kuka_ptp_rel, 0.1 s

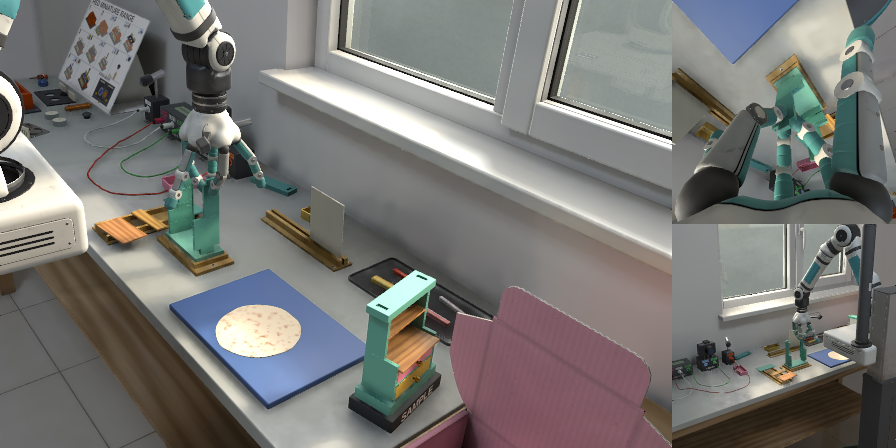R joints -17 21 126 0 35 -75, 457 122 932, -1 -1 -100, -4 100 -1, 4, tips 0 -8 146, 97 -31 142, 7 9 146, -6 9 146, -89 -29 145. Torso joints 714. Base. Camera -51 -873 1461, 56 68 -47, 80 -60 7

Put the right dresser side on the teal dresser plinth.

PTP_REL {A1 -0.11, A2 0.19, A3 0.03, A4 0.00, A5 -0.21, A6 0.11}
GRIP(0.0)
